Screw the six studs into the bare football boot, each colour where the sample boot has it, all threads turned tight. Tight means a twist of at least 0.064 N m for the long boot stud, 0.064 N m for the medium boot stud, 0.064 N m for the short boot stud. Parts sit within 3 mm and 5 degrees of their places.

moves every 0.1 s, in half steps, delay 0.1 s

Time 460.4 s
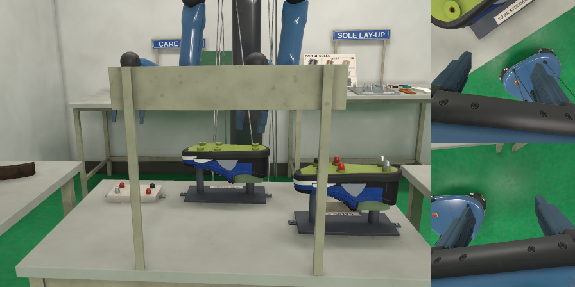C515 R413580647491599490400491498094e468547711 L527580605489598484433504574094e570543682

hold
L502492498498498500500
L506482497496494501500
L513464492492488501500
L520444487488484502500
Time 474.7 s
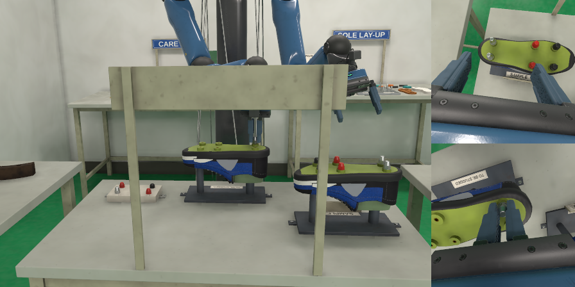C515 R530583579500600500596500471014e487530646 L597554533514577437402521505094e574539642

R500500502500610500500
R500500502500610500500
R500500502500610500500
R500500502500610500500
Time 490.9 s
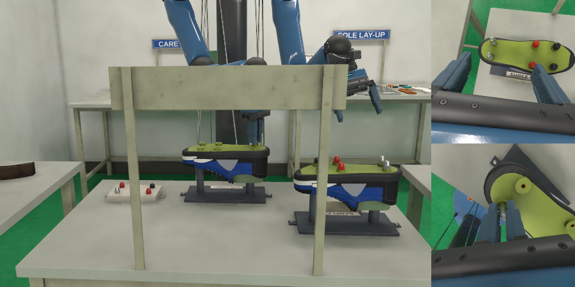C515 R530583579500600500429500430014e487530646 L597554533514577437402521505094e574539642

R500500500500500500511
hold
hold
hold
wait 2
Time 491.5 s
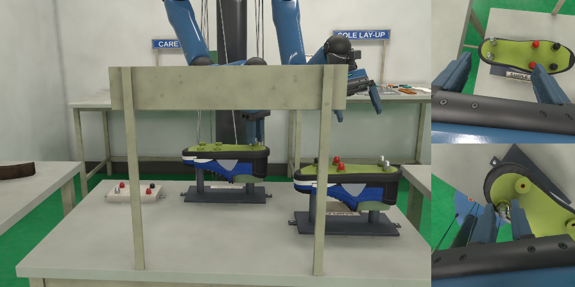C515 R530583579500600500429500430025e487530646 L597554533514577437402521505094e574539642

R500500502500492500500
R500498502500454500500
R500498500500416500500
R500498500500398500500
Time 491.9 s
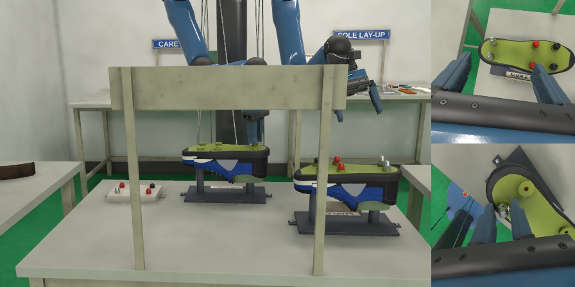C515 R530583579500600500447500415025e487530647 L597554533514577437402521505094e574539642

R500498500500394500500
R500500500500394500500
R500500500500394500500
R500498500500394500500
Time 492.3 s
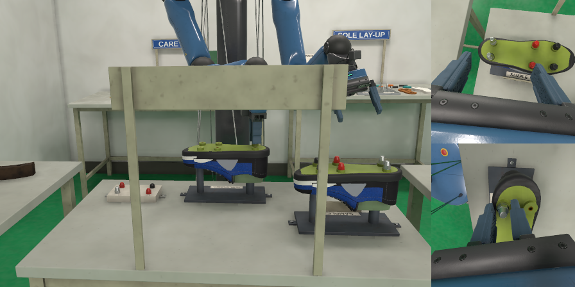C515 R530583579500600500524500403025e487530646 L597554533514577437402521505094e574539642

R500498502500394500500
R500500502500394500500
R500500500500394500500
R500498500500394500500
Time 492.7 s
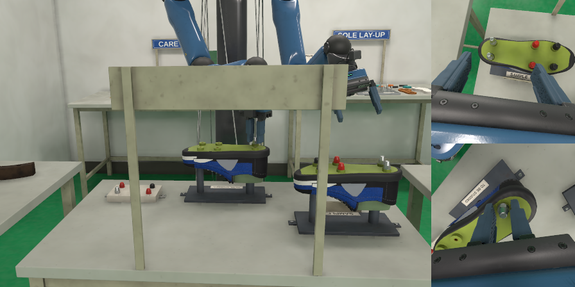C515 R530583579500600500587500450025e487530647 L597554533514577437402521505094e574539642

R500498500500394500500
R500500500500394500500
R500500500500394500500
R500500500500394502500
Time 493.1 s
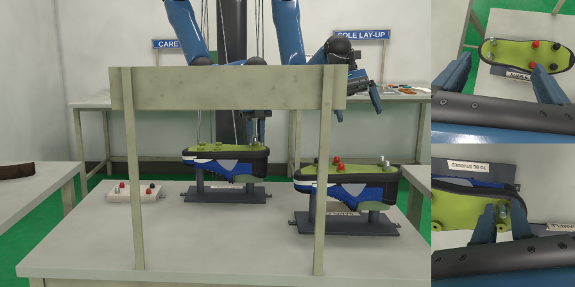C515 R530583579500600500596500528025e487530647 L597554533514577437402521505094e574539642

R500500500500394502500
R500498502500394500500
R500498502500394500500
R498500500500394500500
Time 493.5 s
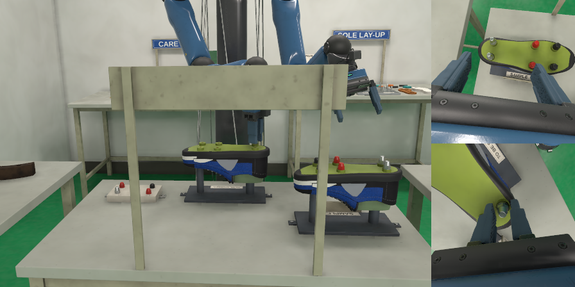C515 R530583579500600500546500589025e487530647 L597554533514577437402521505094e574539642

R500500500500394500500
R500500500500394500500
R500500500500394500500
R500498500500394500500
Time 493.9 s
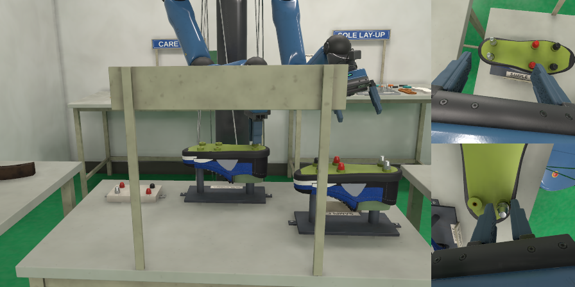C515 R530583579500600500468500595025e487530647 L597554533514577437402521505094e574539642

R500498500500394500500
R500500500500394500500
R500500502500402500500
R500498502500440500500
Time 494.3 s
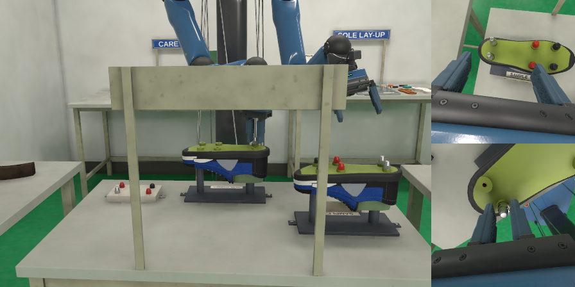C515 R530583579500600500410500543025e487530646 L597554533514577437402521505094e574539642

R500500500500478500500
hold
hold
R498498500500502500484
hold
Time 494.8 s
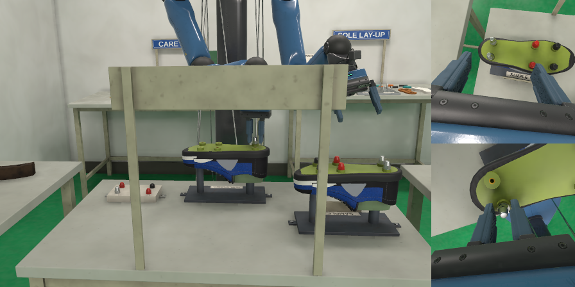C515 R530583579500600500403500526025e487530646 L597554533514577437402521505094e574539642

R500500502
hold
hold
hold
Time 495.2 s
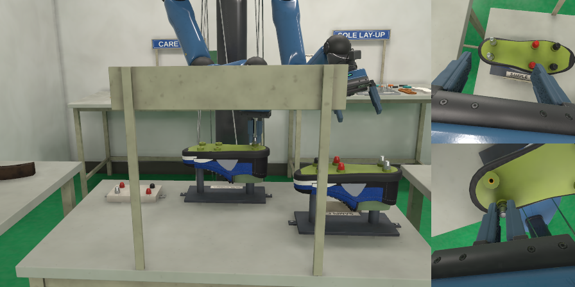C515 R530583579500600500404500527015e487530646 L597554533514577437402521505094e574539642

R500500500500506500500
R500500500500544500494
R500500500500584500500
R500500500500602500500
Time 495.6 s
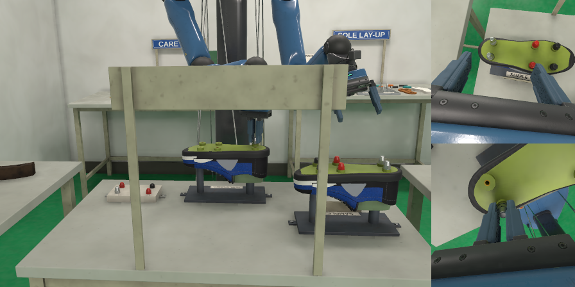C515 R530583579500600500412500548014e487530646 L597554533514577437402521505094e574539642

R500500500500606500500
R500500500500606500500
R500500500500606500500
R500500500500606500500
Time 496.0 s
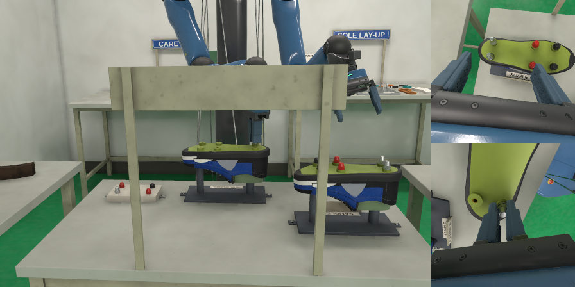C515 R530583579500600500473500596014e487530646 L597554533514577437402521505094e574539642

R500500500500606500500
R500500500500606500500
R500500500500606500500
R500500500500606500500
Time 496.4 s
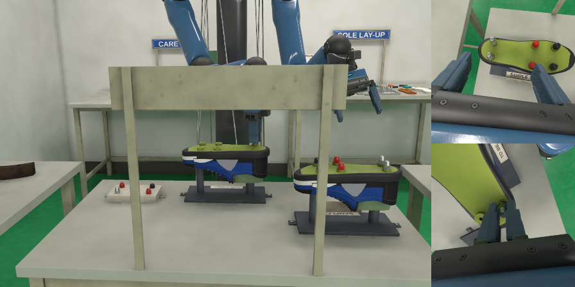C515 R530583579500600500551500586014e487530647 L597554533514577437402521505094e574539642

R500500500500606500500
R500500500500606500500
R500500502500606500500
R500500502500606500500
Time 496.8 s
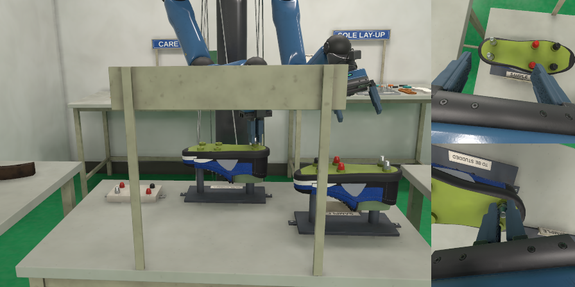C515 R530583579500600500597500523014e487530647 L597554533514577437402521505094e574539642

R500500502500606500500
R500500502500606500500
R500500500500606500500
R500500500500606500500
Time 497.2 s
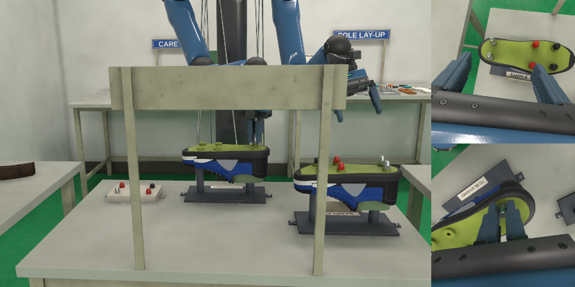C515 R530583579500600500584500446014e487530647 L597554533514577437402521505094e574539642

R500500500500606500500
R500500500500606500500
R500500500500606500500
R500500500500606500500
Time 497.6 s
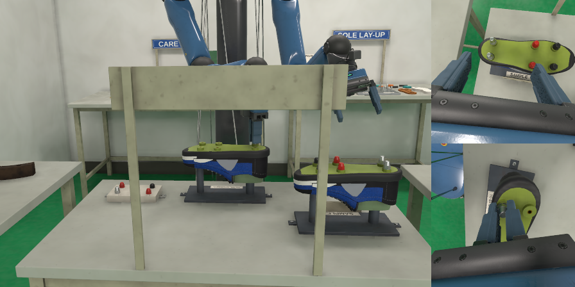C515 R530583579500600500519500402014e487530646 L597554533514577437402521505094e574539642

R500500500500608500500
R500500500500606500500
R500500500500598500500
R500500500500562500500
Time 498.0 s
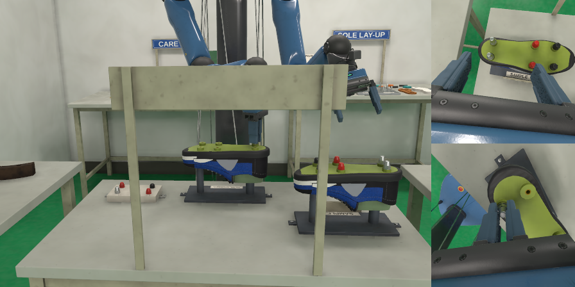C515 R530583579500600500443500418014e487530646 L597554533514577437402521505094e574539642

R500500500500522500500
hold
hold
R500500500500500500511
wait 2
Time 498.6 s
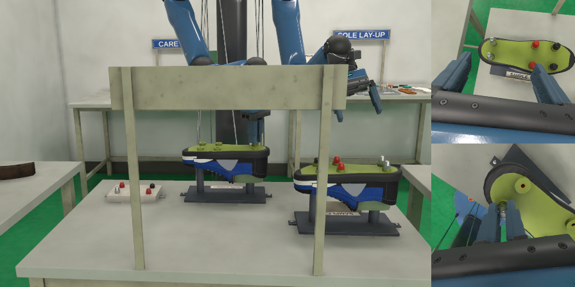C515 R530583579500600500429500430014e487530646 L597554533514577437402521505094e574539642

hold
hold
hold
R500500502500474500500
R500500502500430500500
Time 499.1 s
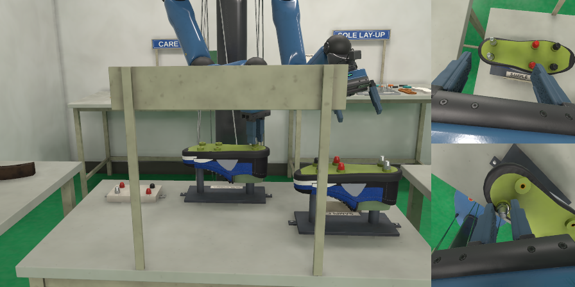C515 R530583579500600500429500430025e487530646 L597554533514577437402521505094e574539642

R500500500500400500500
R500498500500392500500
R500498500500390500500
R500498500500390500500
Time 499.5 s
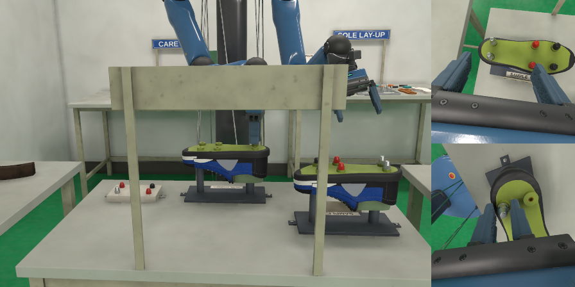C515 R530583579500600500486500401025e487530646 L597554533514577437402521505094e574539642

R500500500500390500500
R500500502500390500500
R498500502500390500500
R498498500500390500500
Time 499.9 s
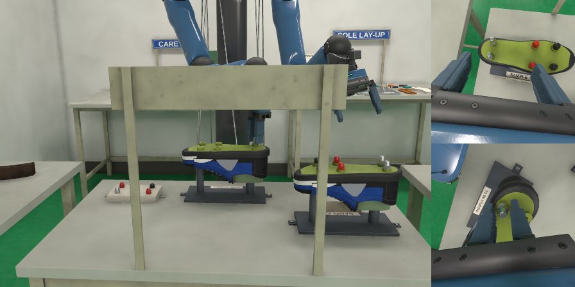C515 R530583579500600500565500424025e487530647 L597554533514577437402521505094e574539642

R500498500500390500500
R500498500500390500500
R500500500500390500500
R500500500500390500500
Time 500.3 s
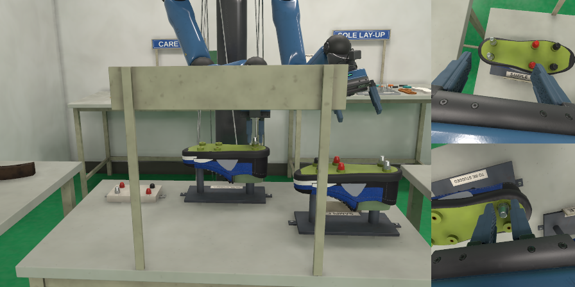C515 R530583579500600500600500497025e487530647 L597554533514577437402521505094e574539642

R500500500500390502500
R500500500500390502500
R500500502500390500500
R500498502500390500500
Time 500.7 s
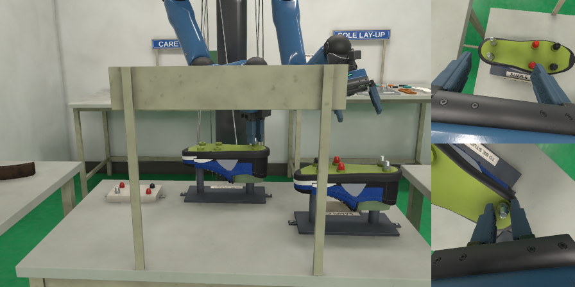C515 R530583579500600500569500572025e487530647 L597554533514577437402521505094e574539642

R500498500500390500500
R500498500500390500500
R500500500500414500500
R500500500500458500500
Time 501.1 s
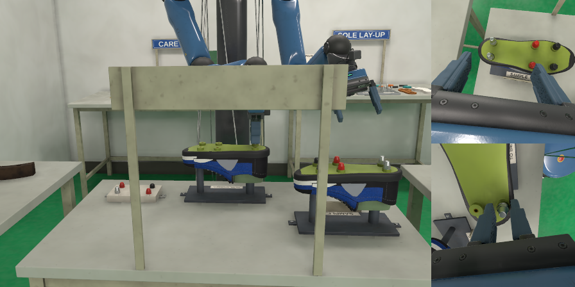C515 R530583579500600500493500600025e487530647 L597554533514577437402521505094e574539642

hold
hold
R500500500500502500484
hold
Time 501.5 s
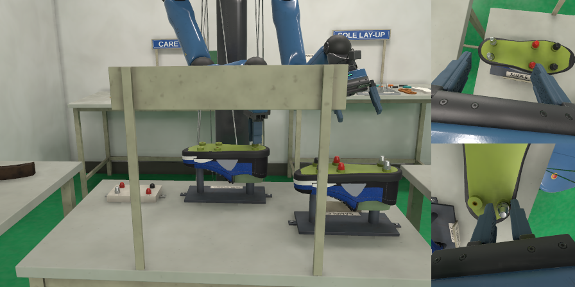C515 R530583579500600500474500597025e487530647 L597554533514577437402521505094e574539642

hold
hold
hold
hold
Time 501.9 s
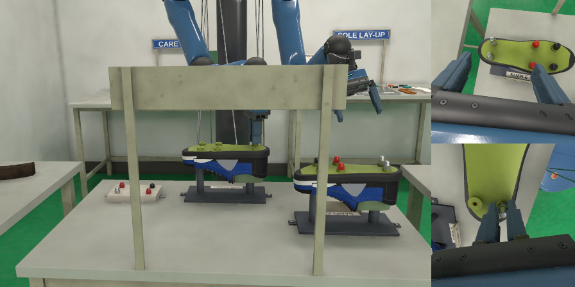C515 R530583579500600500475500597015e487530647 L597554533514577437402521505094e574539642

R500498500500506500500
R500498500500544500494
R500498500500586500500
R500498500500606500500
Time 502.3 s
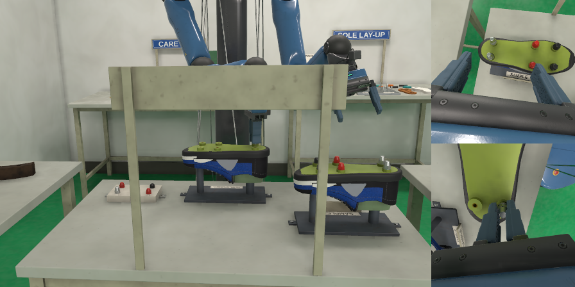C515 R530583579500600500489500599014e487530647 L597554533514577437402521505094e574539642

R500498500500608500500
R498498500500608500500
R498498500500608500500
R498498502500608500500
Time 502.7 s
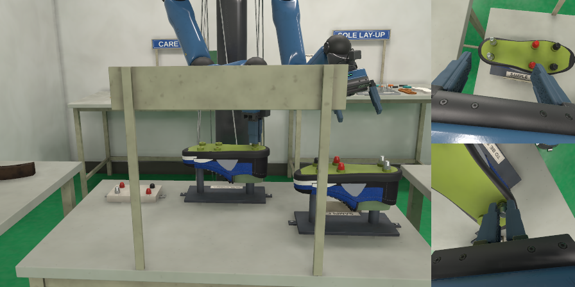C515 R530583579500600500564500577014e487530647 L597554533514577437402521505094e574539642

R500498502500608500500
R500498502500608500500
R500498502500608500500
R498498500500608500500
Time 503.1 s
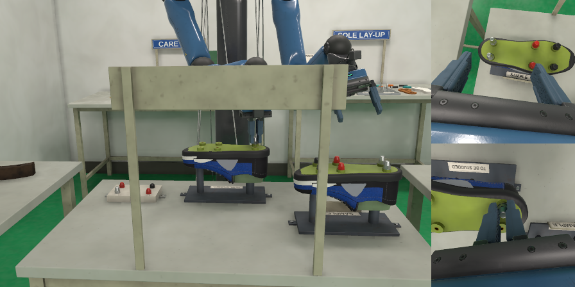C515 R530583579500600500600500505014e487530647 L597554533514577437402521505094e574539642

R498498500500608500500
R498498500500608500500
R500498502500608500500
R500498502500608500500
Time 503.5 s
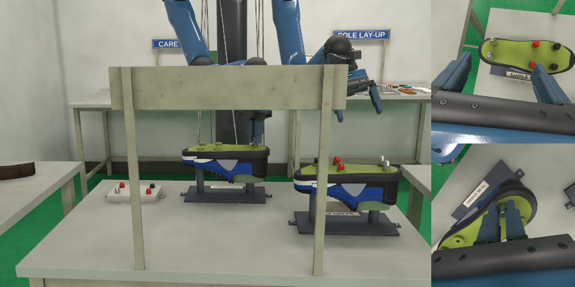C515 R530583579500600500572500430014e487530647 L597554533514577437402521505094e574539642

R500498502500608500500
R500498502500608500500
R498498500500606500500
R498498500500586500500
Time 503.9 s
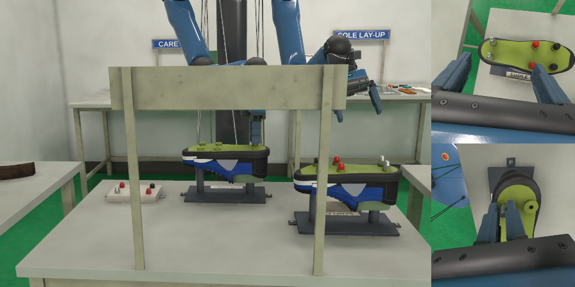C515 R530583579500600500498500400014e487530647 L597554533514577437402521505094e574539642

R500498500500562500500
R500498500500536500500
hold
hold
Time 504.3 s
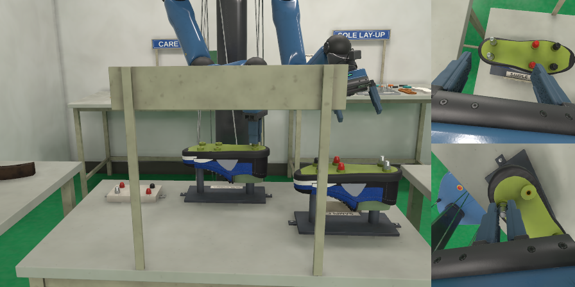C515 R530583579500600500452500412016e487530646 L597554533514577437402521505094e574539642

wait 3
R500496500
hold
hold
R500496502498502500514
hold
R500496500500500500500
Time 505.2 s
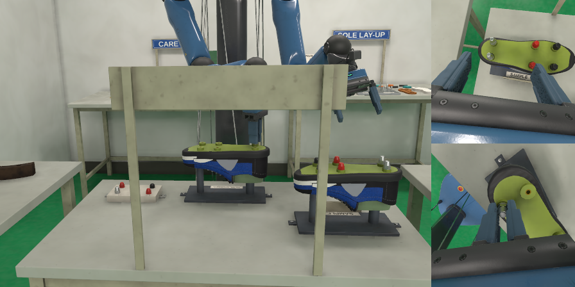C515 R530583579500600500451500413016e487530647 L597554533514577437402521505094e574539642

hold
R498500502
hold
R500496500
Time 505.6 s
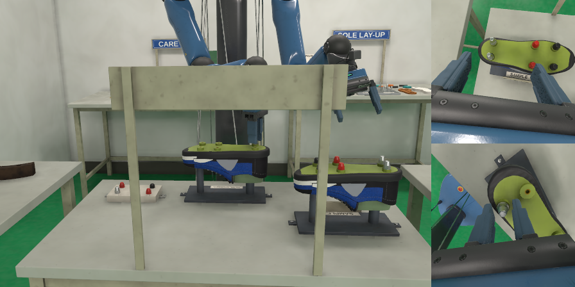C515 R530583579500600500451500413030e487530647 L597554533514577437402521505094e574539642

R500484500
R490472501500494500500
R474462500500482500500
R445468497500468500500
